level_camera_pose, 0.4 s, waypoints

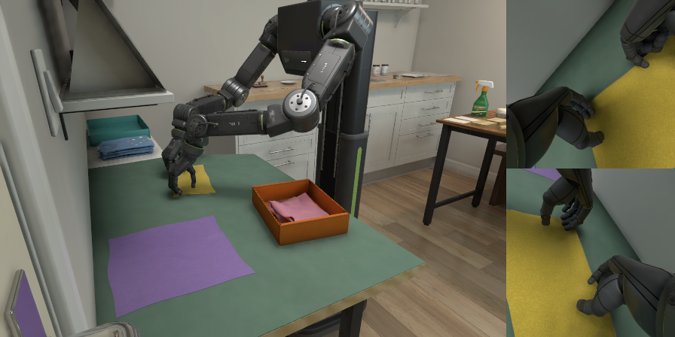R -266 419 1034, 11 99 13, -64 17 -75, 18, tips 13 18 105, 13 61 105, 5 36 63, -9 34 56, -18 32 50. L -215 418 904, 19 98 7, 92 -20 33, 31, tips 12 -18 104, 18 -62 106, 4 -60 105, -10 -61 103, -23 -63 92. Base. Camera 435, 0 37 93, 100 1 0
R434605508511599513436517425018t500500500i500500500m500500500r500500500l500500500 L446605476519598507592480533031t500500500i500500500m500500500r500500500l500500500 B500500500

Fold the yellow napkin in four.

R431605508512598514436518425022i499507501r500499500 L443605475519598507592480533037i500493501m500493501
